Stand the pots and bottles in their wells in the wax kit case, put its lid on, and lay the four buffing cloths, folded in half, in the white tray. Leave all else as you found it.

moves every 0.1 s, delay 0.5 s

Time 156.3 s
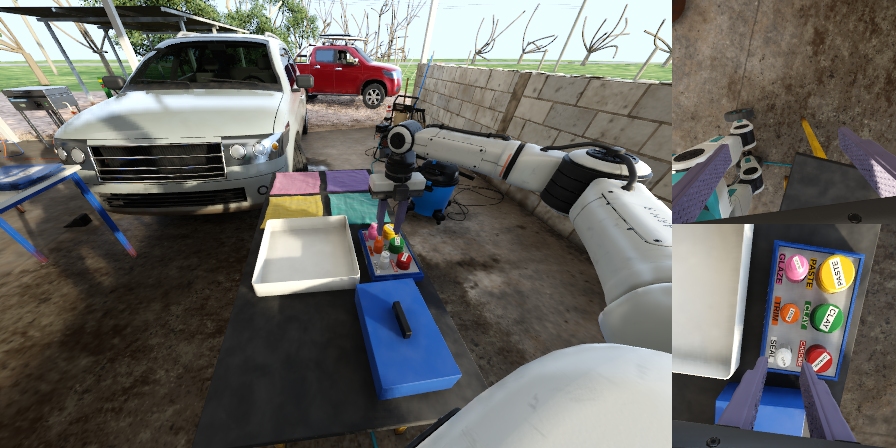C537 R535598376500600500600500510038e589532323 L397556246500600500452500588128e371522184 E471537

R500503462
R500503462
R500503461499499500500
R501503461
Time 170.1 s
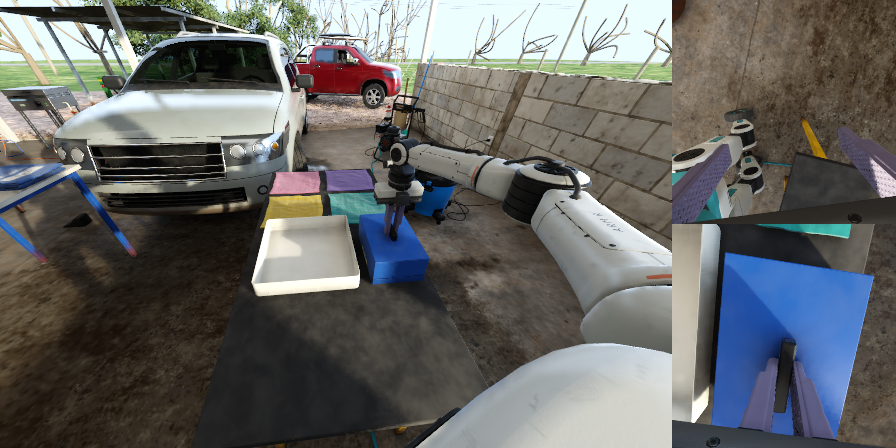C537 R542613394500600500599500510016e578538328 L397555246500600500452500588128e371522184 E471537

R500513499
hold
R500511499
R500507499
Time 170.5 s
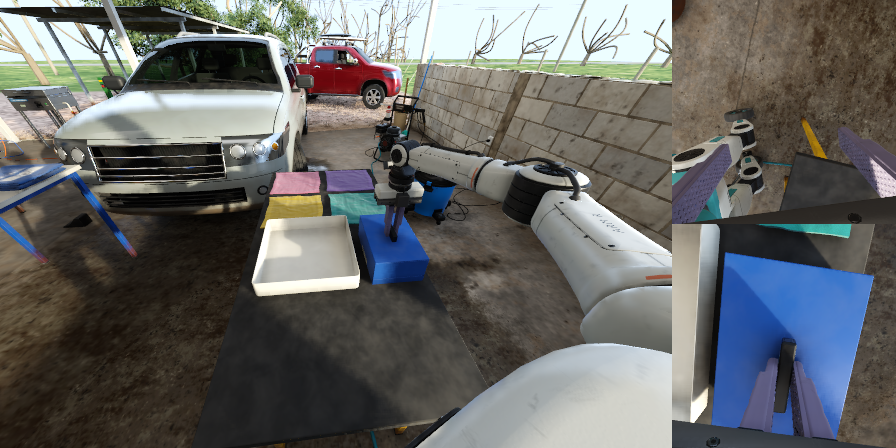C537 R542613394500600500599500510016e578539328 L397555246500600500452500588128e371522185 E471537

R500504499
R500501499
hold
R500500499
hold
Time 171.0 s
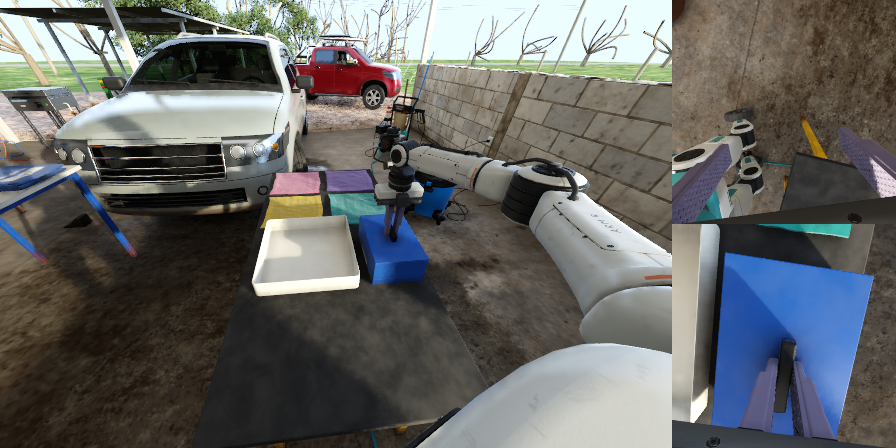C537 R542613394500600500599500510016e578539328 L397555246500600500452500588128e371522185 E471537

hold
R500501500500500500524
hold
hold
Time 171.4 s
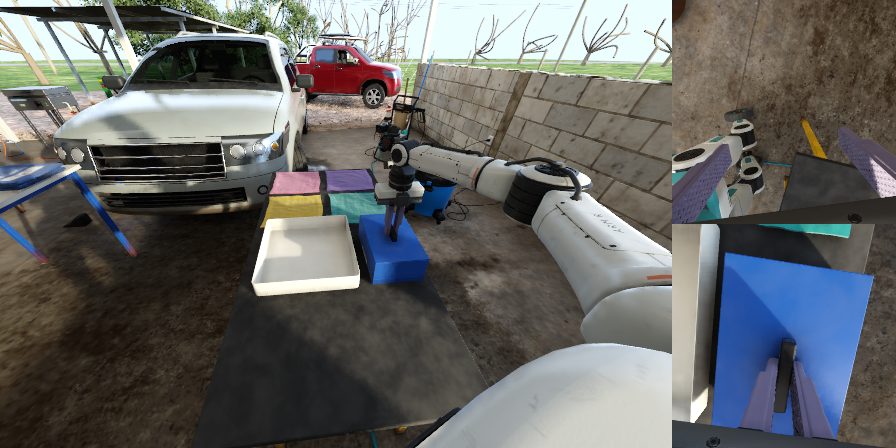C537 R542613394500600500599500510016e578539328 L397555246500600500452500588128e371522184 E471537

hold
hold
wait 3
R499495500 L500501501
R499487500 L500503501500500500496
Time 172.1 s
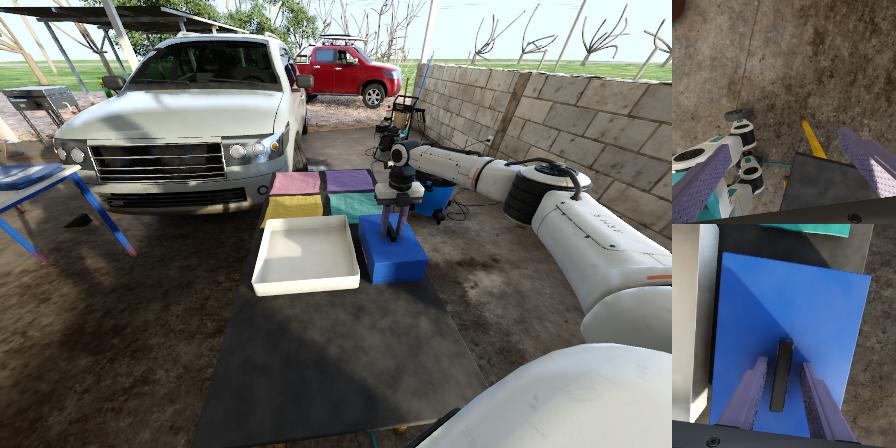C537 R542613394500600500599500510039e578539328 L397555246500600500452500588128e371522184 E471537

R500477500e502488500 L501504501
R500472499500499500500e502486500 L501505501500500500492
R499474495500496500500e505490499 L501507501
R498480490500492500503e508493498 L501508502500500500488
R498488485500488500500e513495495 L501508502
R497495482500485500500e514497495 L501508502500500500497
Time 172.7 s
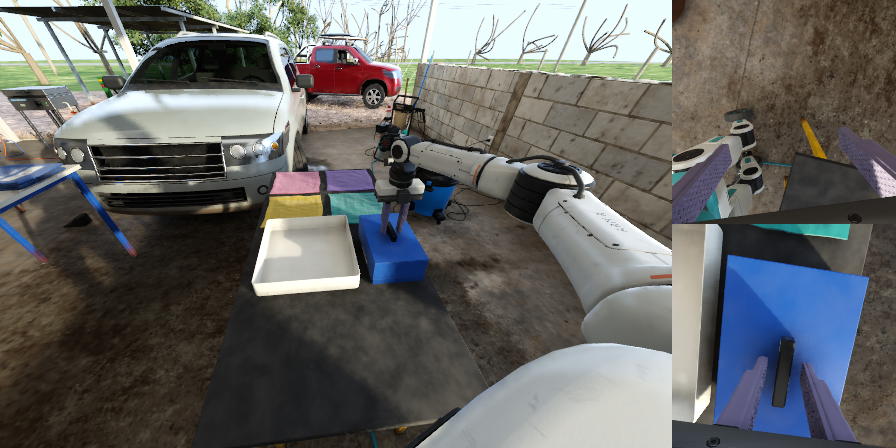C537 R542607394500600500599500510040e579536328 L397556246500600500452500588128e371522184 E471537

R497497481499485500500 L501508502
R496497481499485500500 L501508502500500500496
R496498481500485500500 L501509502
R496497481500484500503 L501508502500500500496
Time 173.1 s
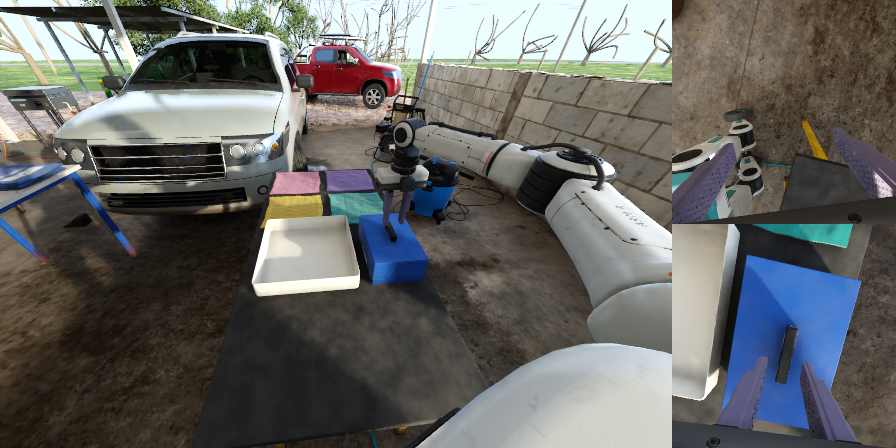C537 R541599390500600501598500522042e583533326 L398560247500600500452500588116e371523184 E471537

R496497481499484500500 L501508502
R496497481499485500500 L501508502501500500496
R496497481499485500500 L501508502
R497497481500485500500 L501508502500500500497
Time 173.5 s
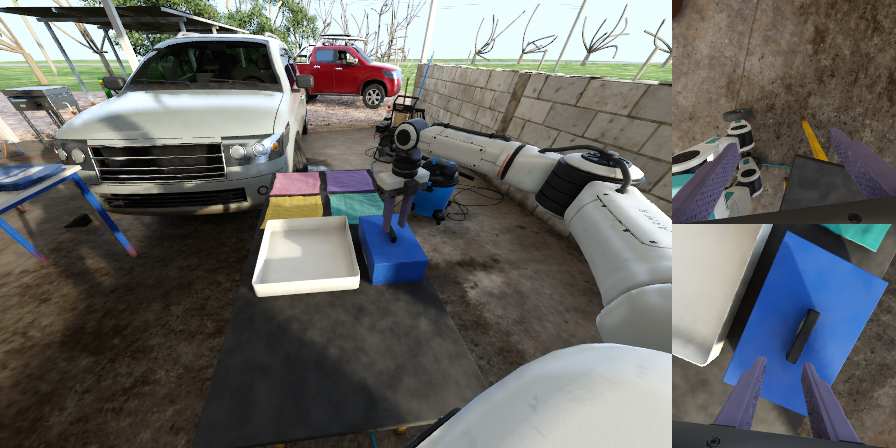C537 R540598381500600501590500544043e588533323 L398564248500600500452500588109e371525184 E471537

R497497481500485500500 L501508502
R497497481499485500503 L501508502500500500496
R496497481499485500500 L501508502
R496497481500485500505 L501508502500500500496
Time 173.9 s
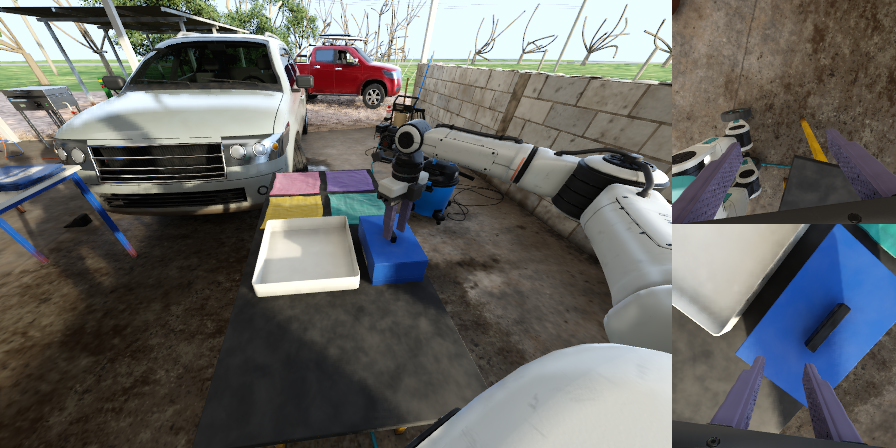C537 R538597373500600500577500564046e593533321 L399568249500600500452500588101e371526184 E471537

R496497481500484500500 L501508502
R496497481499484500506 L501508502500500500497
R497497481499485500500 L501508502
R497497481500485500500 L502508502500500500496
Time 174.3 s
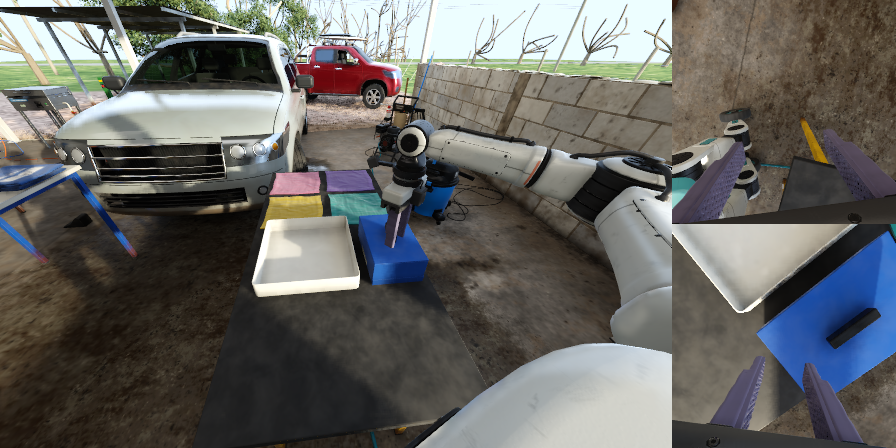C537 R537595364500600500560500580046e596533319 L399571250500600500452500588094e371527184 E471537

R496497481500485500500 L502508502
R496497482499485500500 L501508502500500500496
R496497482499485500500e503496497 L500508502
R496497481499485500503 L501508502500500500496
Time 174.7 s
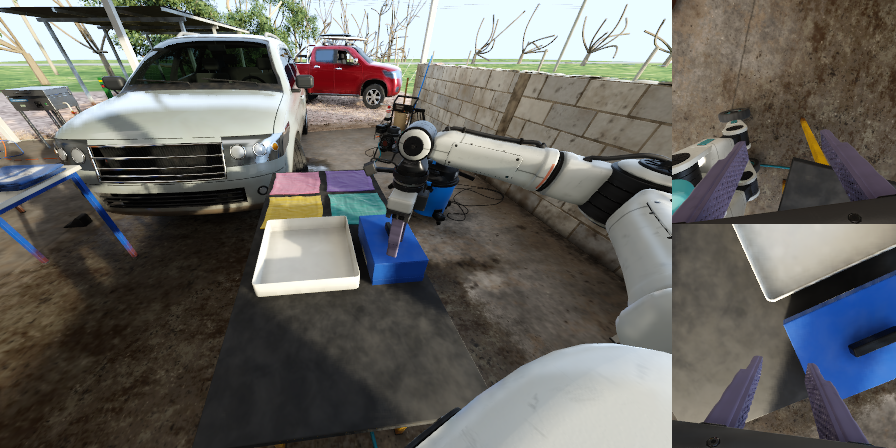C537 R535594356500600500539500592052e599533317 L400575251500600500452500588087e371527184 E471537

R496497481500485500500 L501508502
R497497481500485500505 L501508502501500500496
R497498481499485500500 L501508502
R496497481499484500500 L501508502500500500497
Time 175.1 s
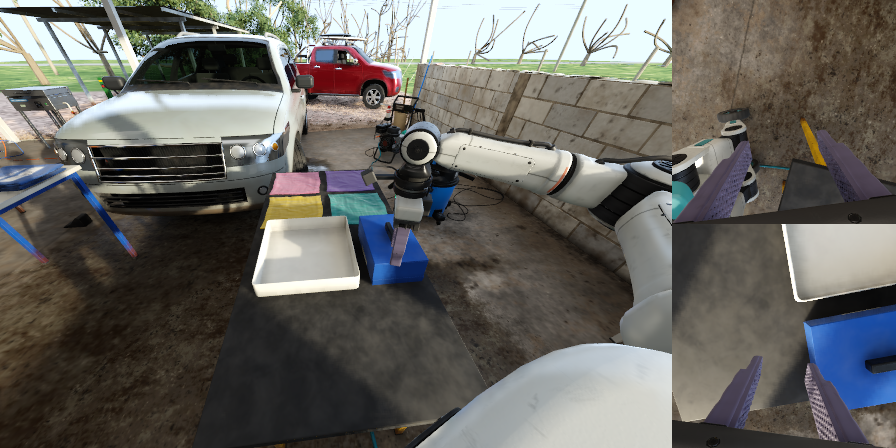C537 R533593348500600500517500599052e601532315 L400578251500600500452500588079e371528185 E471537

R496497481500484500500 L501508503
R496497481500485500500 L501508502500500500496
R497497481499485500500 L502508502
R497497481499485500503 L501508502500500500497
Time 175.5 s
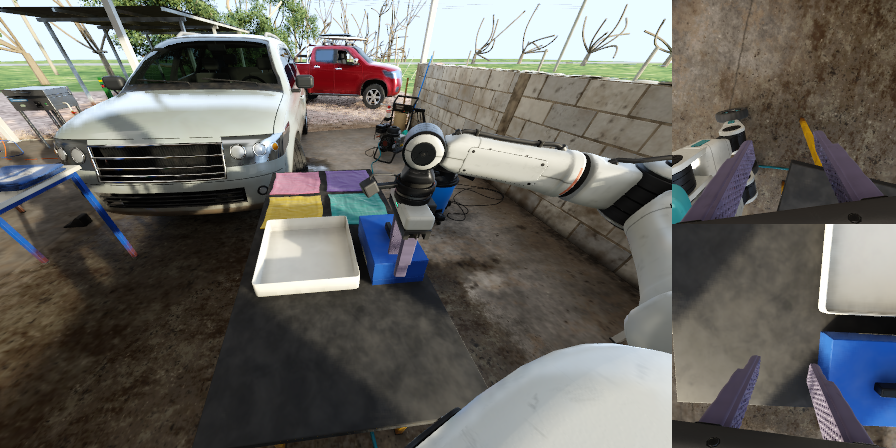C537 R532591339500600500494500600057e602532314 L401582252500600500452500588071e371529185 E471537

R497498484500487500500 L501507502
R497498487500489500500 L501506501
R497498489500492500500 L501505501
R498499492500494500500 L500503501
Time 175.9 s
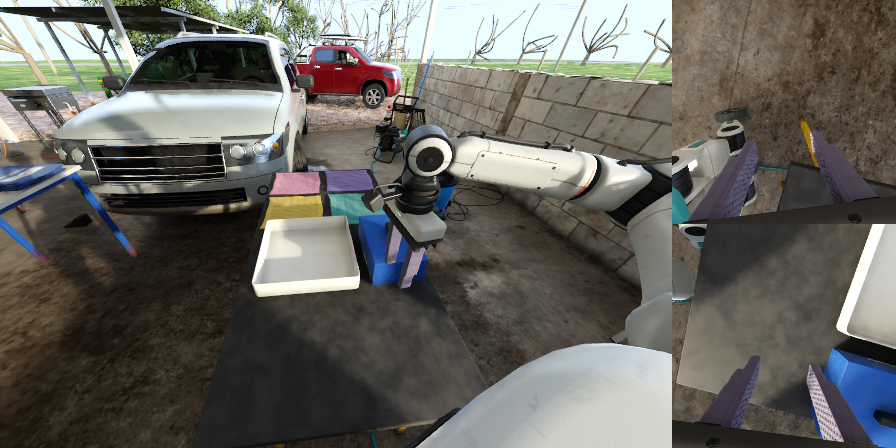C537 R530590331500600500470500595057e603532314 L401585253500600500452500588064e370530186 E471537

hold
R500500499499499500500
hold
hold
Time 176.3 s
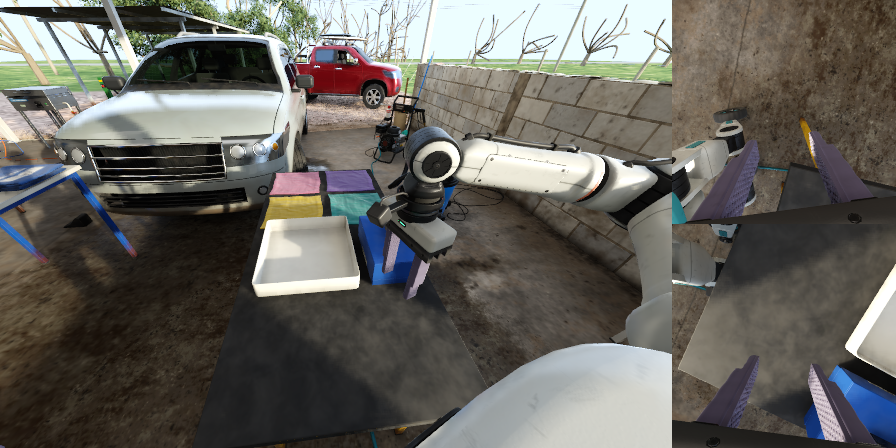C537 R529589325500600501454500589060e603532314 L402588254500600500452500588061e370531187 E471537

hold
hold
E509500
E533500
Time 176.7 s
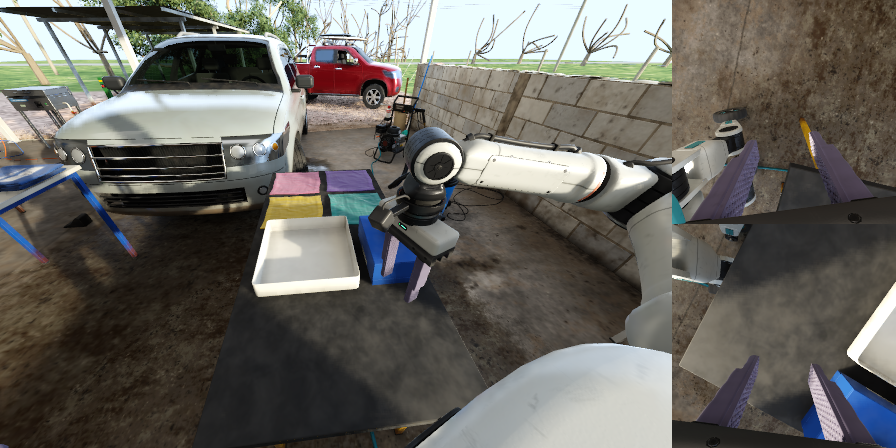C537 R529589324500600500451500587060e602532314 L402588254500600500452500588061e370531187 E471537

E564500
E589500
E595500
E580500
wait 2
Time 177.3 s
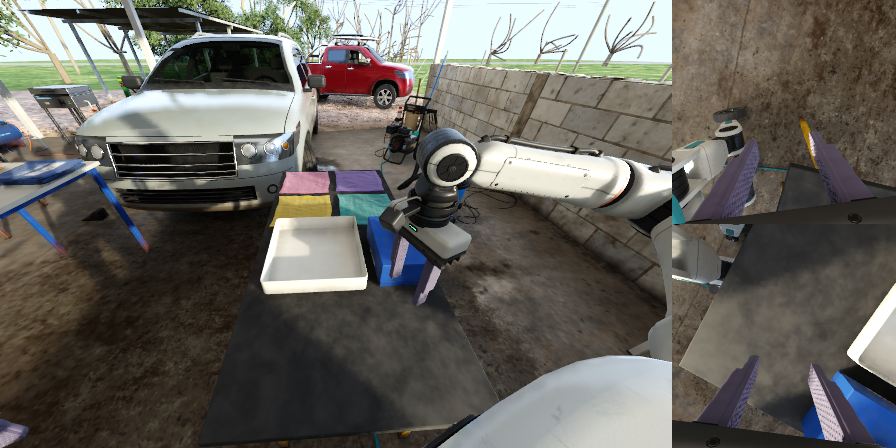C537 R539589319500600500462500593060e612532301 L405588265500600500462500593061e366531202 E478537

hold
hold
hold
hold
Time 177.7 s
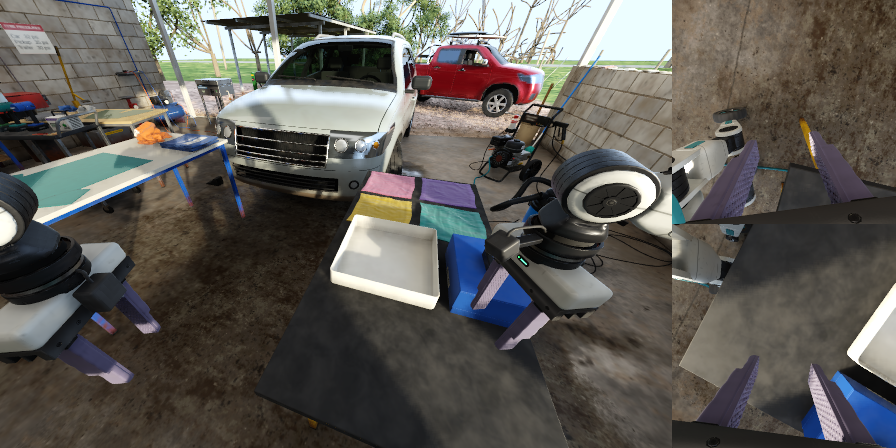C537 R568589299500600500497500600060e629532257 L423588295500600500497500600061e364531249 E498537

hold
B500500501
B497500506
B493500515
B489500525
R499499500 B486500534
B482499543
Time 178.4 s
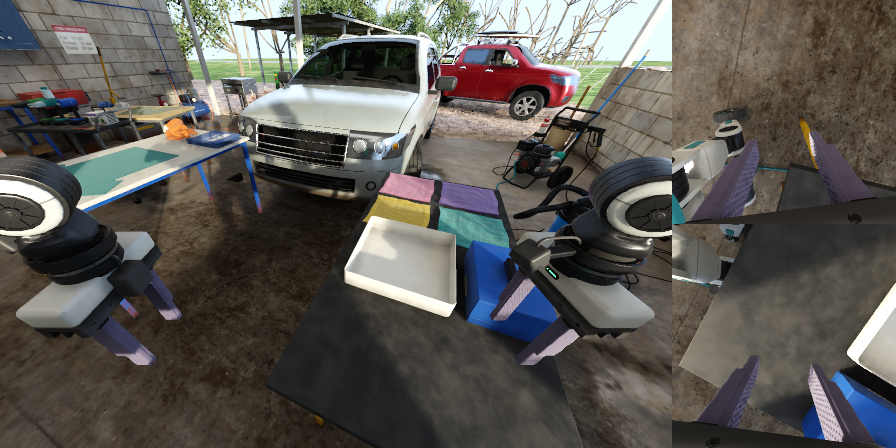C537 R570589297500600500499500600060e630532254 L425588297500600500500500600061e365531253 E500537

B479499551
L500500499 B476499558
L499500499 B473498564
R499500500 B471498569
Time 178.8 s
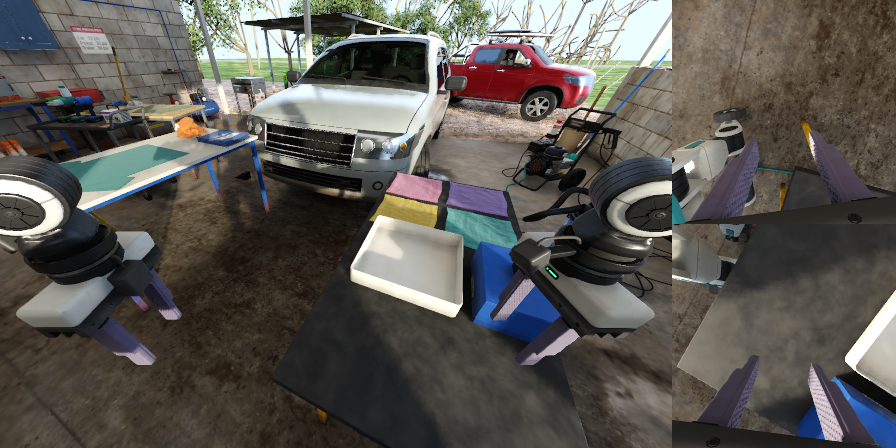C537 R570589297500600500499500600060e629532255 L425588297500600500500500600061e364531250 E500537

B469498574
L500500499 B468498577
L500500499500499500500 B467497579
B467497579
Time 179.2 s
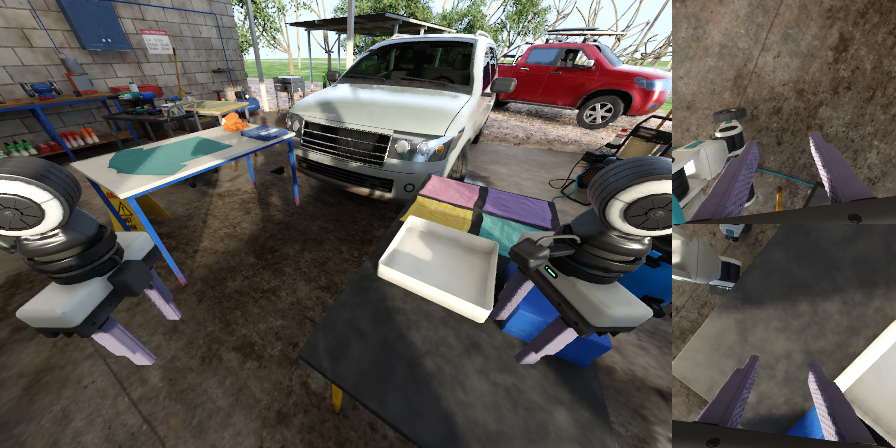C537 R570589298500600500499500600060e629532256 L425589297500600500500500600061e364531247 E500537

B467498579
B467498578
B468498576
B470498572
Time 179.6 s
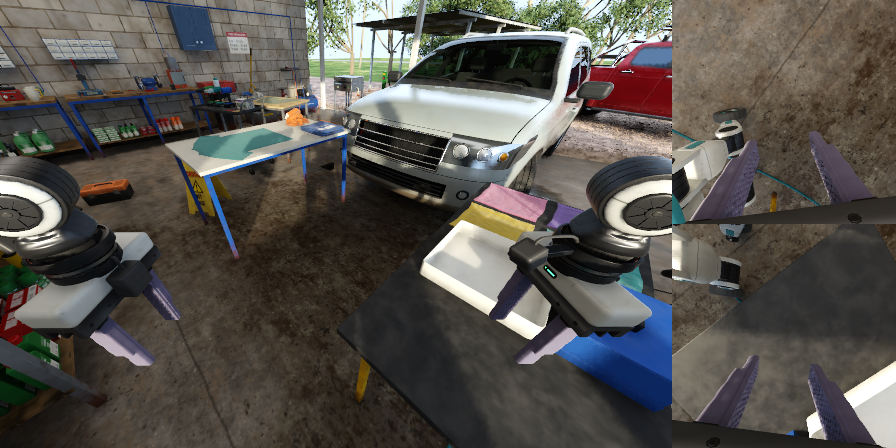C537 R570589298500600500499500600060e629531256 L425589297500600500500500600061e364531246 E500537

B472498566
B475498560
B478499554
L500500501 B481499547
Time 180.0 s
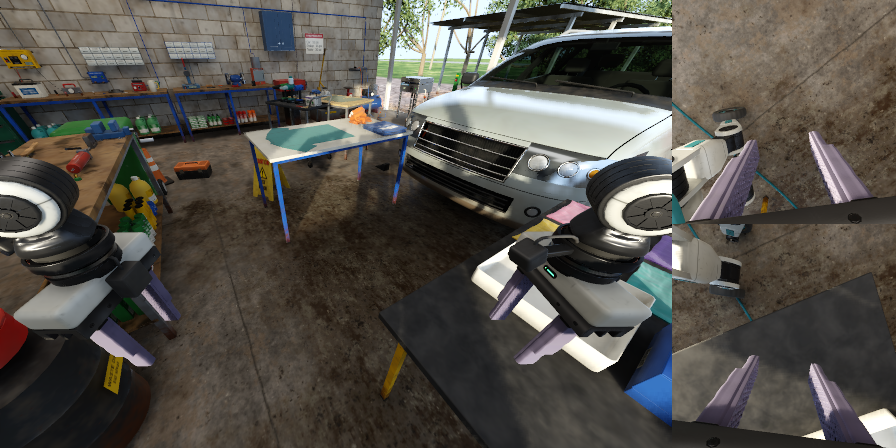C537 R570589298500600500499500600060e629532256 L425589297500600500499500600061e364531246 E500537

B484499538
R501500500 L501500501 B488500529
B492500520
B496500510
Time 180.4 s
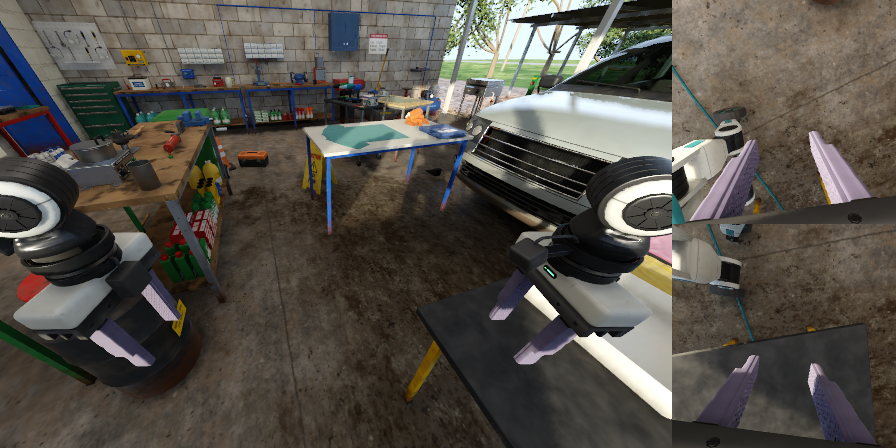C537 R570589298500600500499500600060e629532256 L425588297500600500499500600061e364531249 E500537

R501501500 L501500501500501500500 B500500503
B507500500
B515500500
B524500500
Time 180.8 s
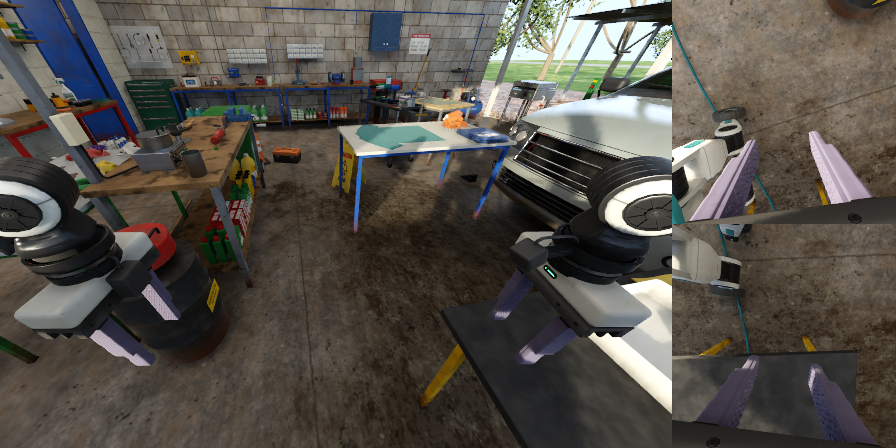C537 R570589298500600500499500600060e630532255 L425588297500600500499500600061e365531252 E500537

B531500500
R500500501 B538500500
B545500500
B551500500
